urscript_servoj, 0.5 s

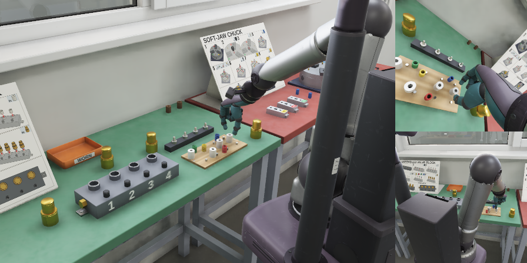R joints -111 -16 -115 120 -16 17 -2, 488 -35 58, 0 0 -100, 99 11 0, 18, tips 15 24 124, 15 70 126, 6 44 74, -10 40 66, -21 39 60. Torso joints 478. Base. Camera -491 683 644, 77 -47 -44, -51 -86 2
servoj([-1.9306, -0.2762, -2.0068, 2.1007, -0.2840, 0.2983, -0.0365])
rq_move(208)
set_thumb([0.015, 0.024, 0.124])
set_index([0.015, 0.070, 0.126])
set_middle([0.006, 0.044, 0.074])
set_ring([-0.010, 0.040, 0.066])
set_little([-0.021, 0.039, 0.060])
set_torso([0.478])
set_base([0.000, 0.000, 0.0000])

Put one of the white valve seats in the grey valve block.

servoj([-1.9804, -0.3002, -2.0610, 2.1203, -0.3555, 0.2574, 0.0211])
set_little([-0.022, 0.039, 0.059])
